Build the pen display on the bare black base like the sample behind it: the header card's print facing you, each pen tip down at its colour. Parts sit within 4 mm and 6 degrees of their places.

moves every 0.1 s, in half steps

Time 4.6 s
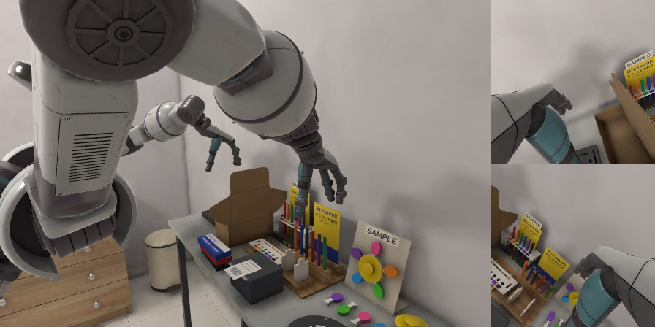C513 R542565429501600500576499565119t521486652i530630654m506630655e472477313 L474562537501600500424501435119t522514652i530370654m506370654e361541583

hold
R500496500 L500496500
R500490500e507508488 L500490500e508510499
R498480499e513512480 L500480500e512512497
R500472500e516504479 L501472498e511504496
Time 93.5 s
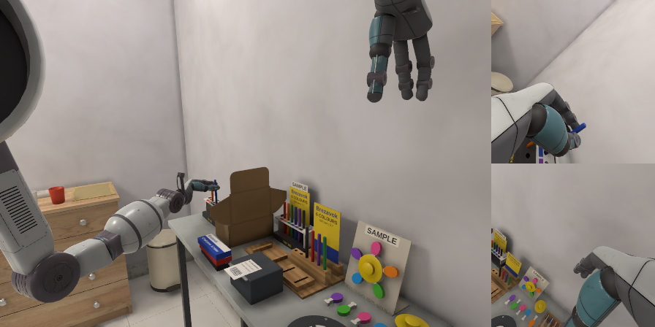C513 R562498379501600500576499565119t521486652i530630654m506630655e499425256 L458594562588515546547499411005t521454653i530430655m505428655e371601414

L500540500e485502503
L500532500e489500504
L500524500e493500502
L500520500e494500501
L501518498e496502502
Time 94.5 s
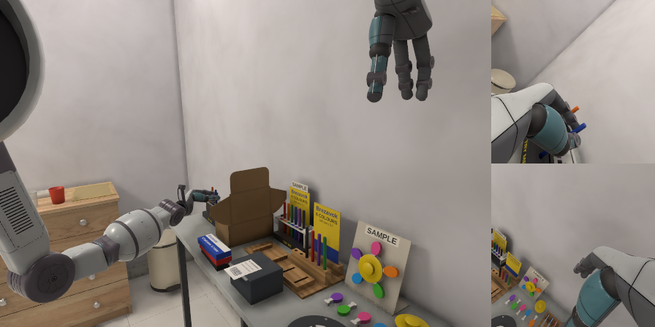C513 R562498379501600500576499565119t521486652i530630654m506630655e499425256 L458604562588515546547500411005t521454653i530430655m505428655e368602415

hold
Lt501495499i500504499m500502499
Lt499500500i500501500m500501500
Lt500501500i500499500m500499500
hold
Lt500500499i500499500m500498500
Lt500501500i500499500m500498500
Lt500505500i500494500m500495500
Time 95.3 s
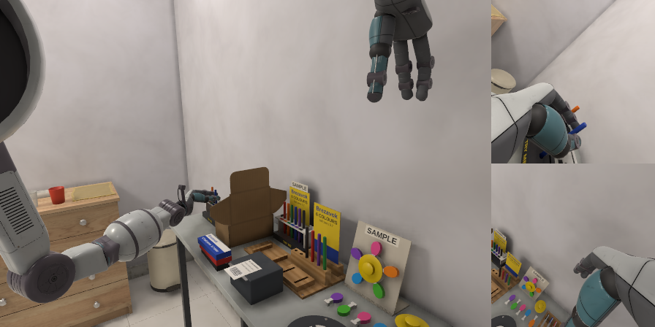C513 R562498379501600500576499565119t521486652i530630654m506630655e499425256 L458605562588515546547499411009t521456653i530428655m505425655e368602415

Lt500506500i500494500
Lt500504500m500498500
hold
hold
hold
L492498497
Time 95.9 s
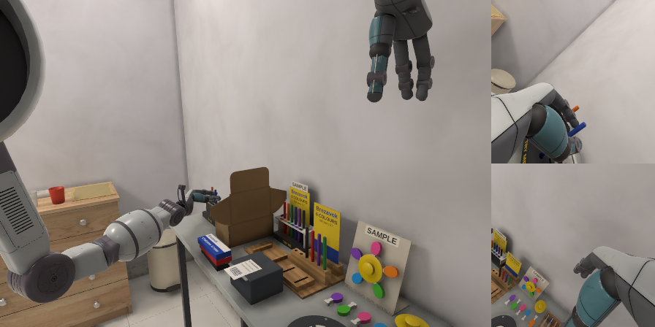C513 R562498379501600500576499565119t521486652i530630654m506630655e499425256 L458605562588515546547499411019t521462653i530422655m505422655e368602415

L479492488e465506496
L466484481e448508492
L460476476e447506487
L469472481504504505500e439504503
L483480492505510514500e419500539
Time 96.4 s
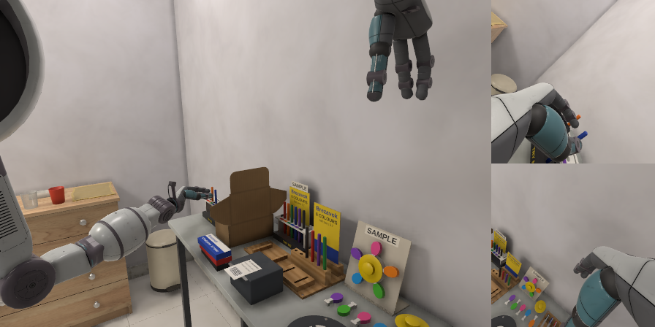C513 R562497379501600500576499565119t521486652i530630654m506630655e499425256 L450599558588517545545502411019t521462653i530422655m505422655e356603414

L496486499507518521500
L502480501509522525500
L500478500508524529500e391470598
L504478498508524529500e395458606
L505474496508526529500e397444615
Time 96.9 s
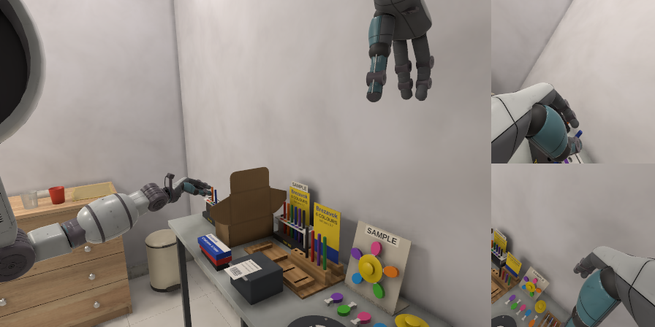C513 R562497379501600500576499565119t521486652i530630654m506630655e499426256 L451594557589536530525517405019t521462653i530422655m505422655e329598435

L504476498508526529500e402432619
L504476498508526529500
L506476499508526529500
L506474499508526529500
L507472498508526529500
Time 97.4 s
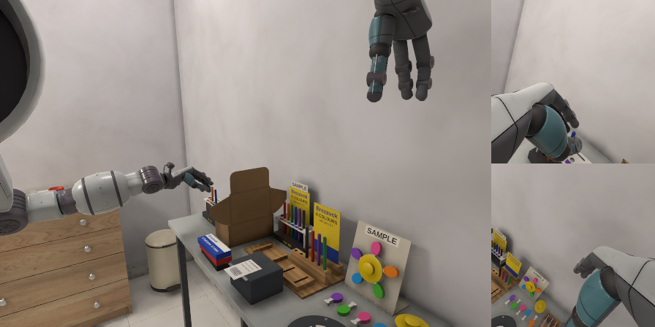C513 R562498379501600500576499565119t521486652i530630654m506630655e499425256 L453588555581557514497528404019t521462653i530422655m505422655e309578465

L507474498508526529500
L508472499508526529500
L507472501508524529500
L506472499508524529500
L507474498507526531500
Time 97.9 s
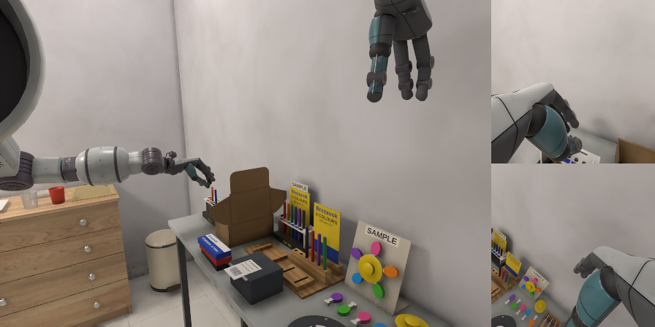C513 R562498379501600500576499565119t521486652i530630654m506630655e499425256 L455582554565576503468530410019t521462653i530422655m505422655e302551490

L507472498507526531500
L508472499508524529500
L508474496506524528500
L508474496506524528500
L511472496508526529500
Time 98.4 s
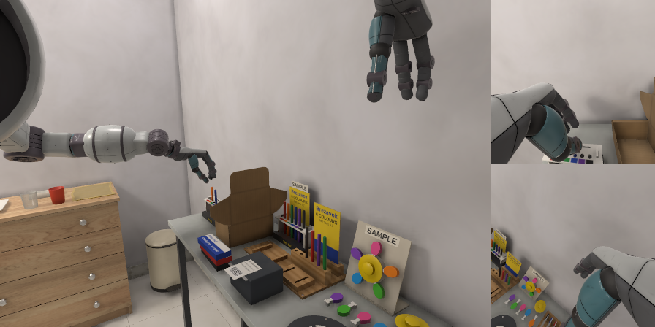C513 R562498379501600500576499565119t521486652i530630654m506630655e499425256 L456576552543590497442524422019t521462653i530422655m505422655e305531504

L511474496508526529500
L511474496506524528500
L512476494506524528500
L512476494508524529500
L509478495509524527500
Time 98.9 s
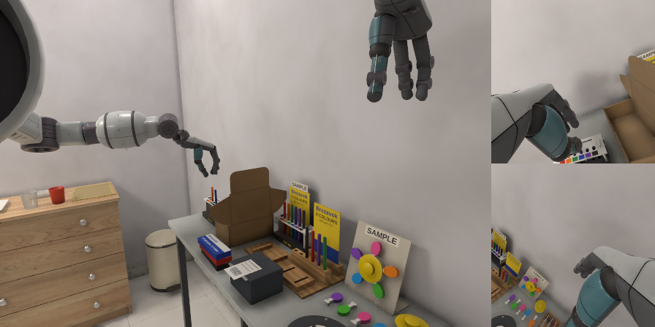C513 R562498379501600500576499565119t521486652i530630654m506630655e499425256 L458571551517599497421511439019t521462653i530422655m505422655e315524510

L509478495508522526500
L508484493506518522500
L505488496503512515500
L504494498503508510500
hold
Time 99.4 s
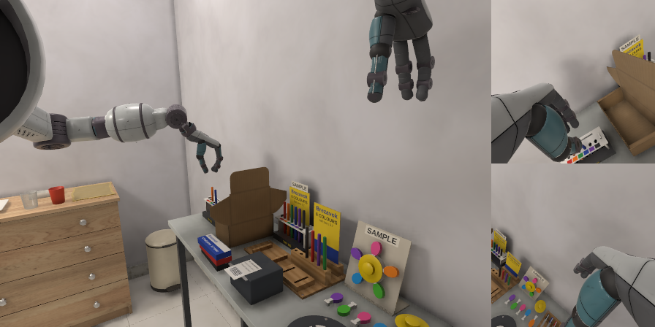C513 R562498379501600500576499565119t521486652i530630654m506630655e499425256 L459567550501600500413501450019t521462653i530422655m505422655e323522513

hold
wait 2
Lt501502500i500497500m500501499
Lt500512502i499485502m501509493
Lt500530503i496467502m502522471
Lt501539500i494457498m503523451
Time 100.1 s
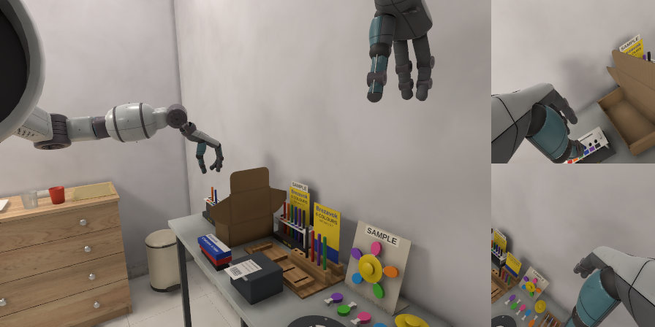C513 R562498379501600500576499565119t521486652i530630654m506630655e499425256 L459567550501600500413501450035t521476656i528404658m506435642e323522513

Lt501537497i494468496m502510458
Lt500524496i495482496m501500473
Li498494498m500499488
Lm500500493
hold
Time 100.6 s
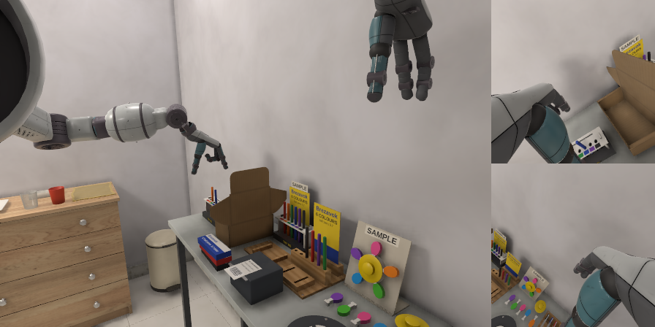C513 R562498379501600500576499565119t521486652i530630654m506630655e499425256 L459567550501600500413501450084t521513652i522371653m508446594e323522513

hold
hold
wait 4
L510494490t500495501i500501500
L520484478t500491501i499504501e516496505
L534474463t500489501i499506501e525498507
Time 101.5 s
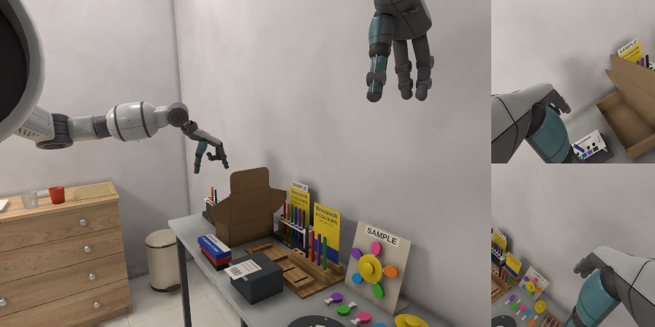C513 R562497379501600500576499565119t521486652i530630654m506630655e499425256 L462565547501600500413501450074t521507653i521377655m508446593e325522514

L542468452t500490500i500506500e536502505
L553466442t500490500i500507499e546508506
L557460440t500490500i500507499e553506506
L558464436t500489500i500507499e559508505
L558462436t500489500i500509500e560506504
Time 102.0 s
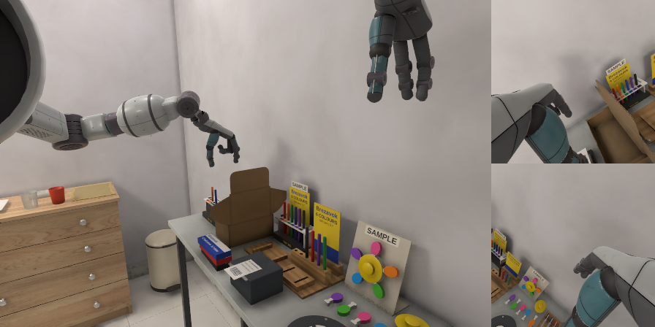C513 R562498379501600500576499565119t521486652i530630654m506630655e499425256 L476555531501600500413501450051t521490653i521390655m508446593e337523515

L558468436t500489500i500510500e563506501
L557472433t500489500i500510500e567508499
L560478430t500491500i500510500e568508497
L560484430t500491500i500511500
L561490431t500492500i501511500
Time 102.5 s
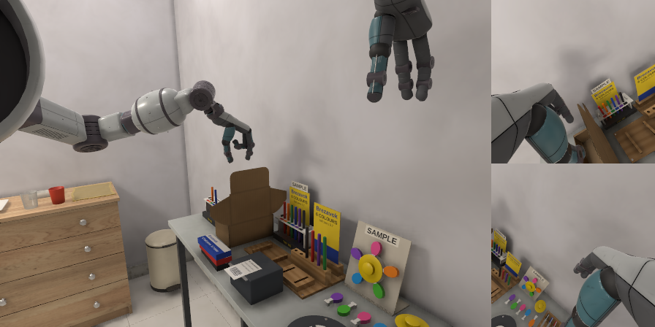C513 R562498379501600500576499565119t521486652i530630654m506630655e499425256 L492549513501600500413501450028t521474653i522407655m508446593e356525515

L560500430t500492500i501511500
L558510429t500491500i501511500
L557516430t501500500i500503500e566516483
L557526433t501495499i501506499m500500497e563516481
L556534435t500499500i500502500m500500501e561520477
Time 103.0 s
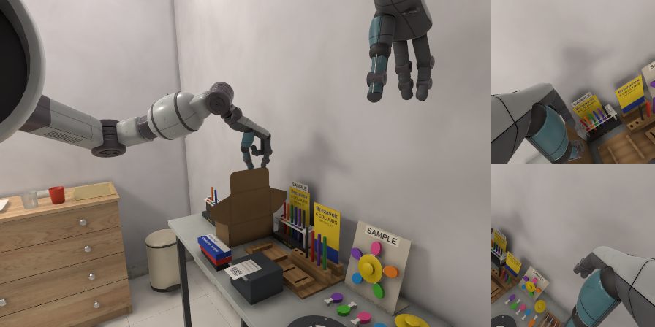C513 R562498379501600500576499565119t521486652i530630654m506630655e499425256 L508553494501600500413501450013t522466653i523419654m509446591e374530511

L558538436t499500500i500499500m500500501
L556542437t500499500i500502500m500500501
L555544442t499500500i500501500
L557546443t500499500i500501500
L559546447t500496499i500503499m500500499e555520465
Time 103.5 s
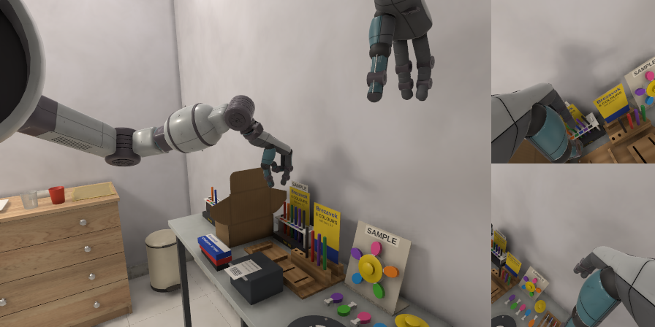C513 R562498379501600500576499565119t521486652i530630654m506630655e499425256 L523565478501600499413500450012t521466653i523420655m509446592e391537502

L559548447t500501500i500499500m500500501e555518465
L561548451t500498500i500502500m500500499e554518461
L558556451t501495499i501505499m500500497e552522457
L556558457t501492498i501508498m500501496e546522457
L550566463t500502501i500497501m500500502e539526460
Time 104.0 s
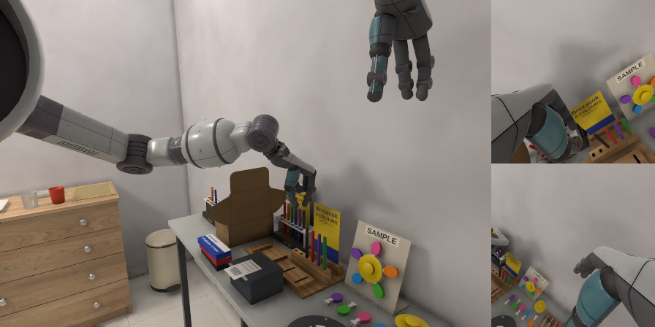C513 R562498379501600500576499565119t521486652i530630654m506630655e499425256 L539580465501600499413500450002t522459651i524426653m509446589e406541491

L534568476i499494502m500500503e523528467
L520564488e508526476
L508558496e498524483
L501554498e494522488
L497546500e492518491
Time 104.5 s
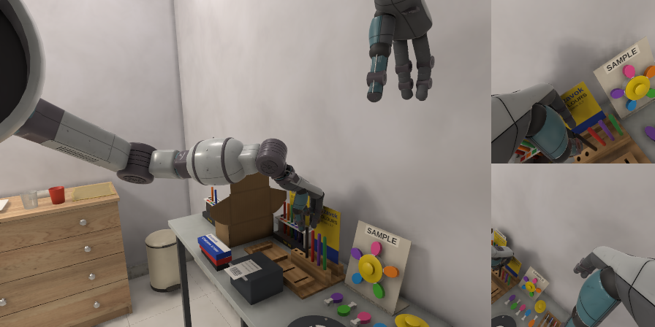C513 R562498379501600500576499565119t521486652i530630654m506630655e499425256 L543596462501600499413500450011t522465653i523420655m509446592e409548485

L498532499e495512494
L500516500
hold
L499500502500498500500
hold
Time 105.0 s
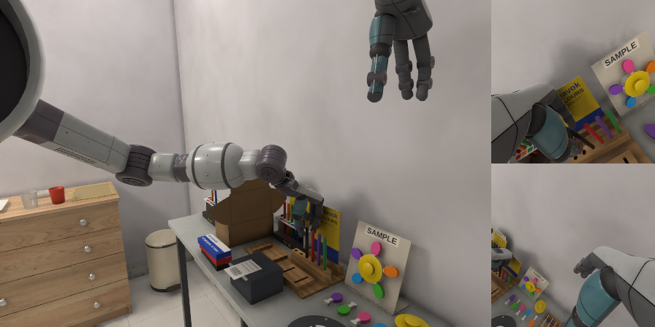C513 R562498379501600500576499565119t521486652i530630654m506630655e499425256 L543599463501600500414501449011t522465653i523420655m509446592e408549484

L500500500
L500502497
L496502492
L491500488
L493500492
hold
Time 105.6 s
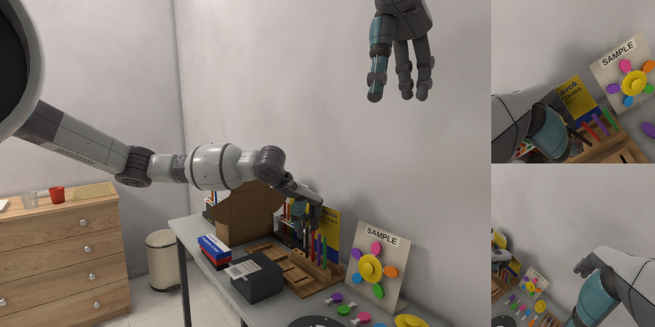C513 R562498379501600500576499565119t521486652i530630654m506630655e499425256 L542599461501600500414501449011t522465653i523420655m509446592e407550483

hold
hold
Lt500495500i501505500
Lt500494500i501506500
Lt500494500i501506500
Lt499495500i500506500
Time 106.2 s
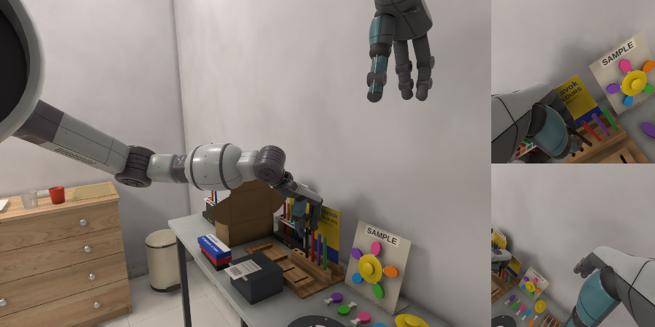C513 R562498379501600500576499565119t521486652i530630654m506630655e499425256 L542599461501600499414501449002t522459654i524426655m509446592e407550483

Lt499495500i500506500
Lt500495500i501506500
Lt501498499i501504499
Lt501493497i501508497m500500498
Lt501487495i502513495m500501496
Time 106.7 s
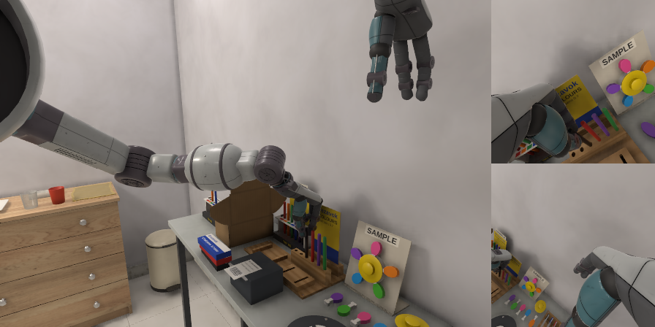C513 R562498379501600500576499565119t521486652i530630654m506630655e499425256 L542599461501600499414501449000t521456653i524431655m509446591e407550483

Lt501485495i502514495
L500488500m500500496
L498470499m500500496
L500452500t502486496m500500496
L500442500m500500496
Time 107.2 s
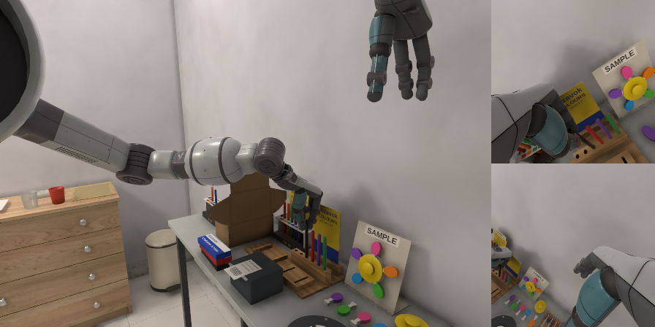C513 R562498379501600500576499565119t521486652i530630654m506630655e499425256 L542592461501600500414501449000t521455653i524431655m509447585e408549484

L499430502e508470519
L495420506m500500496e506464525
L485416519e496462528
L475410532e487462533
L467408543m500498498e476460540
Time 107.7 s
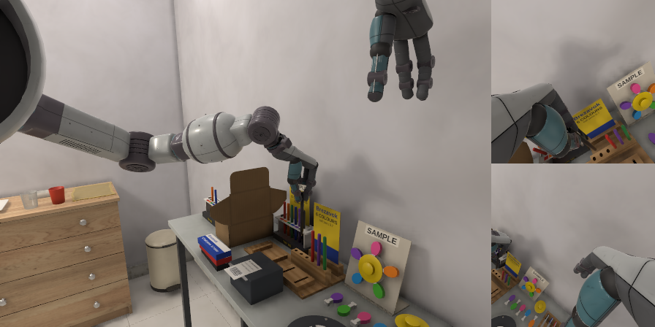C513 R562497379501600500576499565119t521486652i530630654m506630655e499425256 L538569466502600500414501449000t521455653i524431655m509446580e408540491

L458414551e470462542
L454418556e462464542
L455418558500502500500e458462541
L450424560e456464540
L449424562e456464540
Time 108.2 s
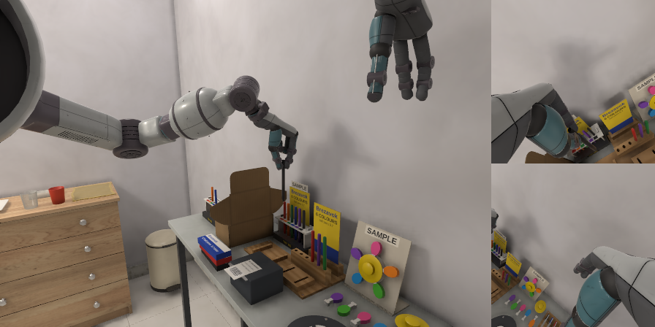C513 R562498379501600500576499565119t521486652i530630654m506630655e499425256 L525547481502600500413502450000t521455653i524431655m509444579e397530502

L449428562e456464537
L449428562
L448426566
L446434567
L443440570500500500500
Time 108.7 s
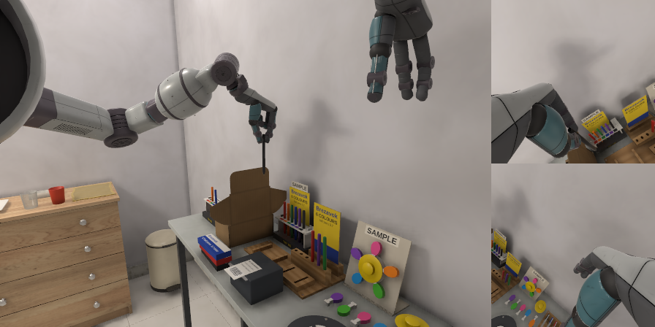C513 R562498379501600500576499565119t521486652i530630654m506630655e499426256 L511529498502600500413502450000t521455653i524431655m509444579e385521511

L441446573
L435462576e432474526
L433480580e424480522
L432502581
L433524580
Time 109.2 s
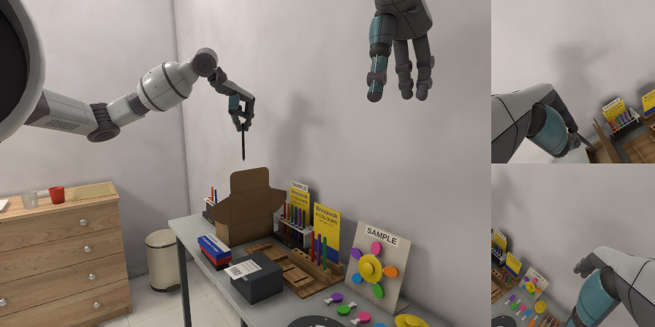C513 R562498379501600501576499565119t521486652i530630654m506630655e499426256 L493523519502600500413502450000t521455653i524431655m509444579e366516517

L437544575
L442554571
L444564568501500498500
L445570564
L448574561e431510494
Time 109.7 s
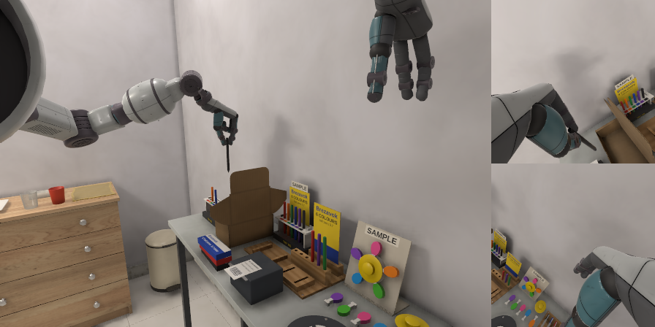C513 R562498379501600501576499565119t521486652i530630654m506630655e499426256 L477539538503600501413503451000t521455653i524431655m509444579e345520517

L449576559
L451576556
L455574554
L463562545
L474544530
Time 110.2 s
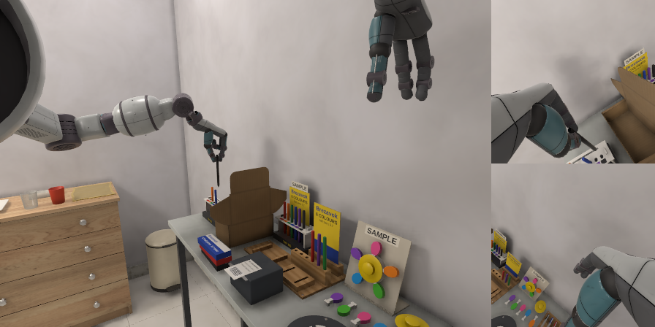C513 R562498379501600500576499565119t521486652i530630654m506630655e499426256 L466558551503600501413503451000t521455653i524431655m509444579e331523514

L485526516
hold
L499502502
hold
hold
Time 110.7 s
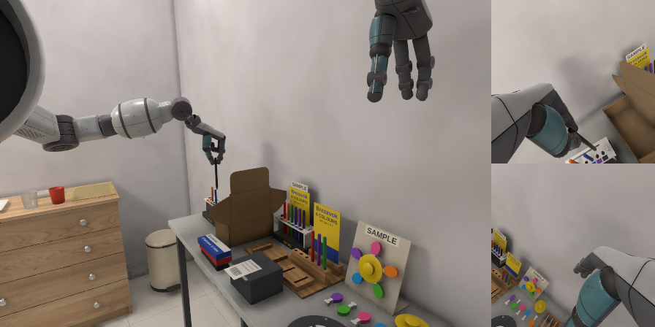C513 R562498379501600500576499565119t521486652i530630654m506630655e499425256 L464560553503600501413503450000t521455653i524431655m509444579e329524514

L506518502501500498500
L511538506
L511560506503498500500
L508566506
L506564502
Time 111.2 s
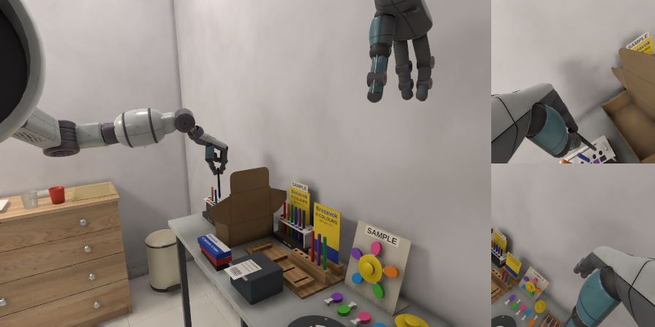C513 R562498379501600500576499565119t521486652i530630654m506630655e499425256 L467573554503600502414504450000t521455653i524431655m509444579e331528512

L502548501501500498500
L500536500e495506496
L497528500
L500528500
L500538500
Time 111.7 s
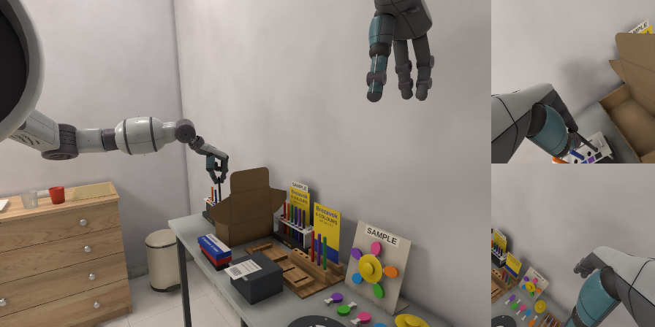C513 R562498379501600500576499565119t521486652i530630654m506630655e499425256 L467582554504600503414505450000t521455653i524431655m509444579e331531511

L500552500
L498558499
L500554497
L500542500
L500534500
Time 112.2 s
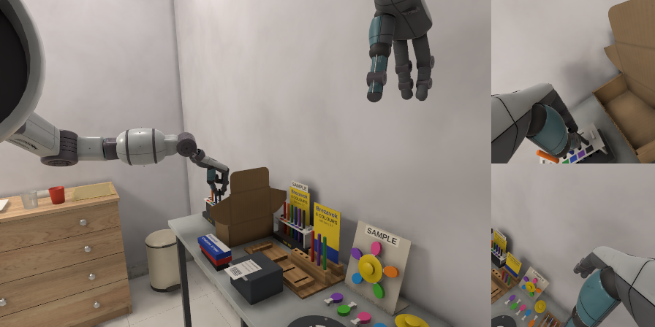C513 R562497379501600500576499565119t521486652i530630654m506630655e499425256 L467596554504600502414505450000t521455653i524431655m509444579e331536509

L500526500
L498516499
hold
hold
hold
Lt502490497i502511496
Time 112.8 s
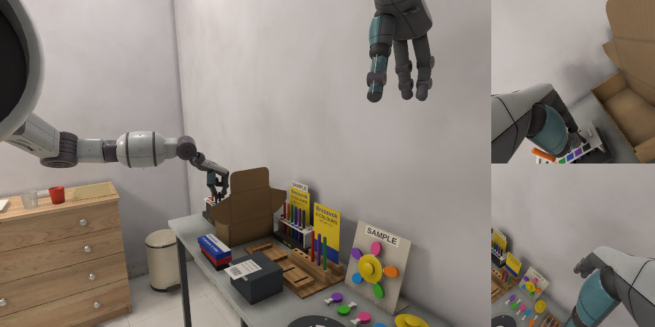C513 R562498379501600500576499565119t521486652i530630654m506630655e499425256 L467598554504600503414505450000t521455653i524431655m509444579e331538508

L502500501t501497499i501504499
Lt500501500i500499500
L500496500
L500480500i500499500
L500462500t500501500
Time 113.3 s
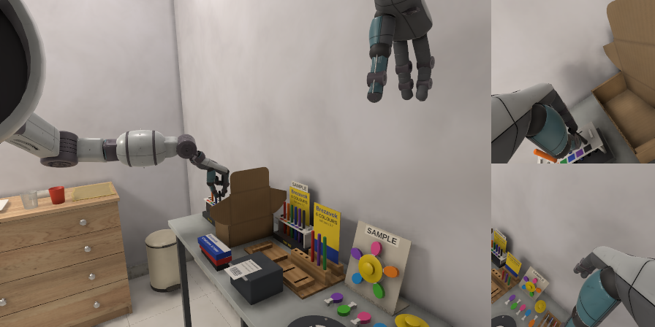C513 R562498379501600500576499565119t521486652i530630654m506630655e499425256 L467595554504600503414505450000t521457653i524428655m509444579e331537508

L500444500t500503500i499497500
L504432495t500507500i499492499m500501503
L514416483t500508500i499491499m500500505e505470514
L525408468t500505500i499494500m500503507e513470515
L536408457t500501500m500501508
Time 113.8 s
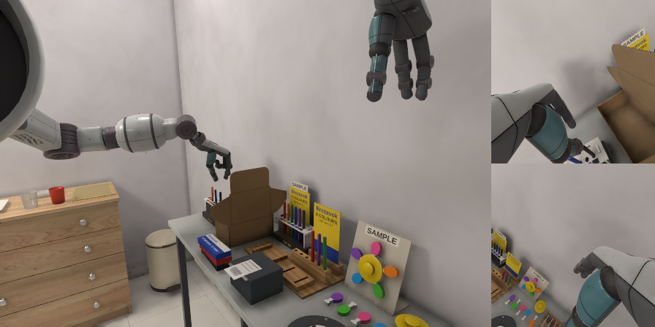C513 R562497379501600500576499565119t521486652i530630654m506630655e499425256 L470574550504600503414505450011t521465653i523419655m509447585e332531511

L543418445m500499505
L550422435m500498504
L553428432m500500503
L557438427m500500503
L559446424m500500502e568494504
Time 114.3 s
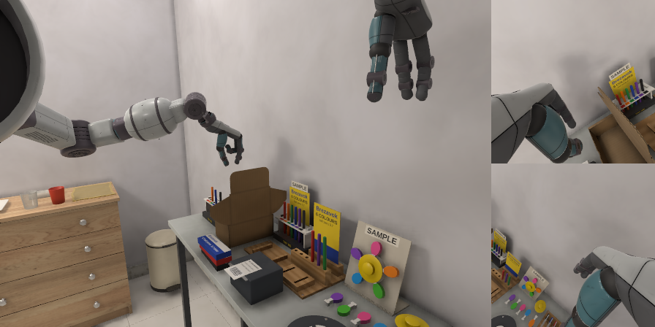C513 R562498379501600500576499565119t521486652i530630654m506630655e499425256 L484555532504600503414505450011t521464653i523419655m509446592e345529513

L563456420497500500500e573496501
L565466416e576502496
L568482413499500502500e580508491
L568494413
L568504413
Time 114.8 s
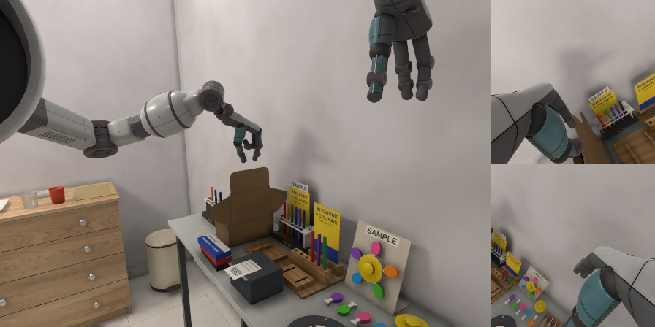C513 R562498379501600500576499565119t521486652i530630654m506630655e499425256 L502549509503600501414504449011t521464653i523419655m509446592e365530512

L566512412499502502500
L565524414
L564530418e572518470
L564540418500500500500e569520467
L563542420e569522463
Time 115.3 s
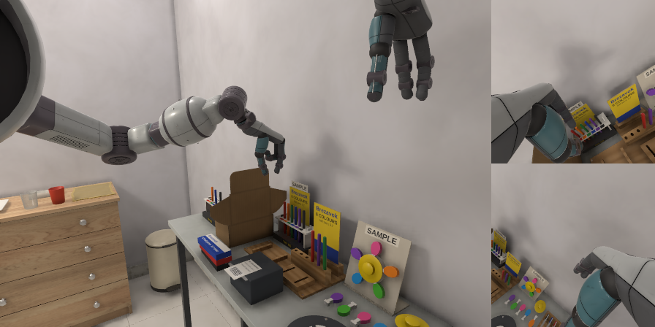C513 R562497379501600500576499565119t521486652i530630654m506630655e499425256 L519557486502600500414502450011t521464653i523419655m509446592e386535504

L563548420e566526458
L563548422500500500500e566526455
L561552426e562526452
L558560426e557528450
L557562430498500499500e552526449
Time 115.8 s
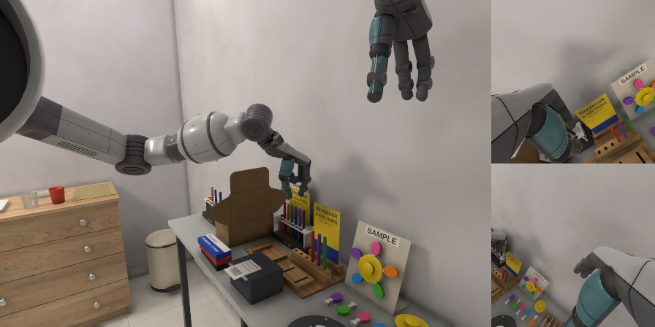C513 R562498379501600500576499565119t521486652i530630654m506630655e499425256 L536571466501600500414501450011t521464653i523419655m509446592e403542492

L553568435e548528448
L543578445500500500500e537530453
L534580456e525532458
L518576476e508530471
L505568494e494526482
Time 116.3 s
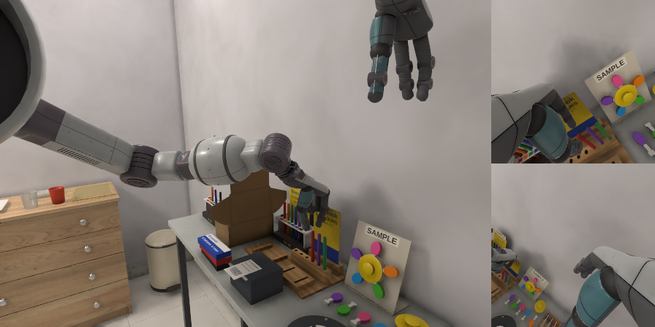C513 R562498379501600500576499565119t521486652i530630654m506630655e499425256 L545591454500600500414500450011t521464653i523419655m509446592e413550480

L499554502
L499542502
L500524500
hold
hold
